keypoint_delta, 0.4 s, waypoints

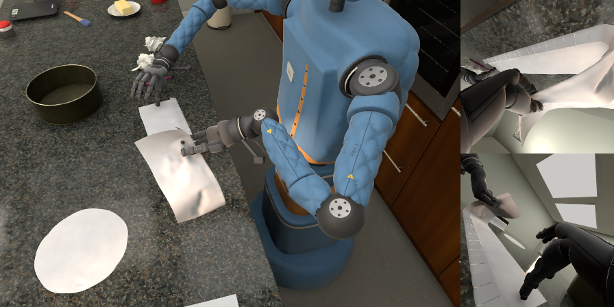R -276 734 912, -21 63 -75, -16 -78 -61, 96, tips 16 -18 119, 29 106 123, 6 107 125, -18 107 121. L -122 670 612, -91 0 -42, 30 -71 -64, 0, tips 15 -40 124, 24 -50 125, 6 -51 126, -13 -47 121. Camera 794, -1 74 67, 100 1 0

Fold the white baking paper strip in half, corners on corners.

R501509499502499495501496498t503500501r500500500 L476518577495518512501523507t503486496i499508497m500505498r500500500
